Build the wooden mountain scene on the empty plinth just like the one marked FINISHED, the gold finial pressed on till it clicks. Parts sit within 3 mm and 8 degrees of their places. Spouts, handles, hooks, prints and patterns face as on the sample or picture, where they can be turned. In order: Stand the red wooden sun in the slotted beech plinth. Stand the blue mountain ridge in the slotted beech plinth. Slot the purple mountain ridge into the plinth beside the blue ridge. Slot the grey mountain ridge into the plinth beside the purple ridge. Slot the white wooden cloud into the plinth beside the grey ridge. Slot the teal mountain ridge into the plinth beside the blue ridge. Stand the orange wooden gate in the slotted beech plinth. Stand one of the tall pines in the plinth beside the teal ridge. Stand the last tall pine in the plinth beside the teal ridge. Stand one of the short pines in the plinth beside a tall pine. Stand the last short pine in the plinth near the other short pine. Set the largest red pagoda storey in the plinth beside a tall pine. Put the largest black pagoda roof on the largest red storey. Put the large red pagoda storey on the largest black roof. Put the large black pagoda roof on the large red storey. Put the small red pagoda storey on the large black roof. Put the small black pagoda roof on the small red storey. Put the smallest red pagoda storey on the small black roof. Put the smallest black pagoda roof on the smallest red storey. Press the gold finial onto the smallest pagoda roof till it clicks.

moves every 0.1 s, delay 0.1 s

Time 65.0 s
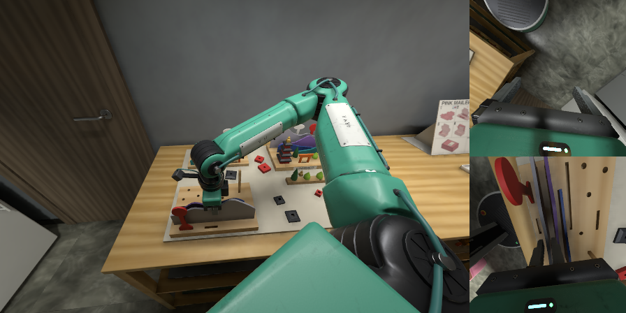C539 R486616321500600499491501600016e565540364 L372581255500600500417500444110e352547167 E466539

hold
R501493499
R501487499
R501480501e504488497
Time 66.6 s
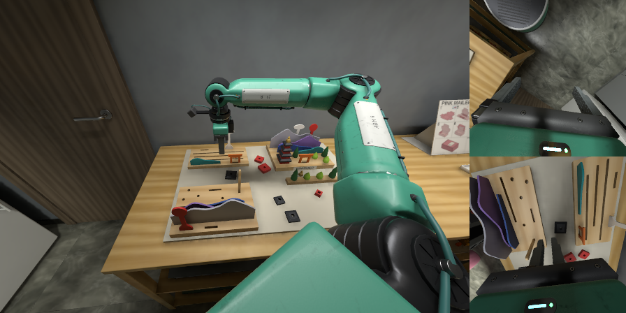C539 R489593376500600498491501600016e581537359 L372581255500600500417500444110e352547166 E466539

R504496553e489502504
R504497553e485502505
R504498554e483502505
R504500554e480504506
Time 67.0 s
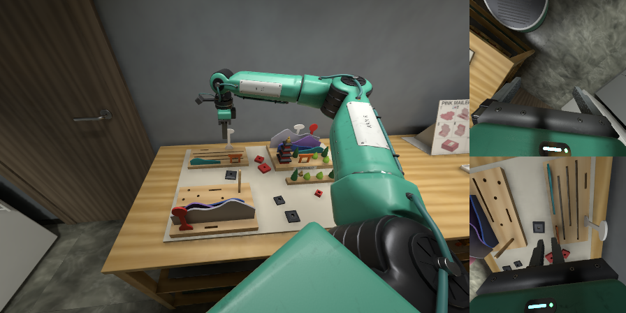C539 R491591399500600498491502600016e576538361 L372581255500600500417500444110e352547166 E466539

R504502554e475504507
R504504551501501500500e474504506
R503505547
R503507539
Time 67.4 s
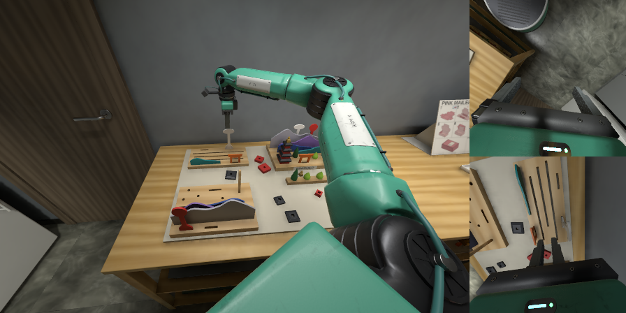C539 R493593422499600498492502600016e565540364 L372581255500600500417500444110e352547166 E466539

R502509529
R501509517
R500507507
R501504502
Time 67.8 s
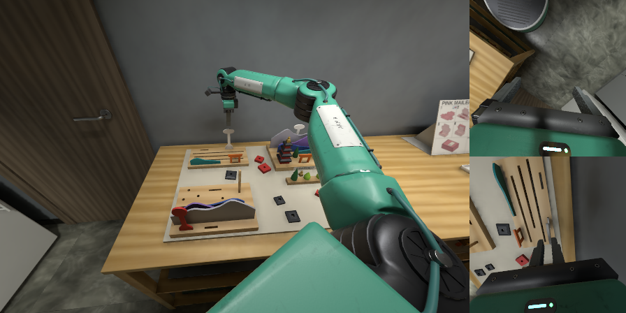C539 R494597431499600499492501600016e559542365 L372581255500600500417500444110e352547166 E466539

hold
hold
R500499499
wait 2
R500503499
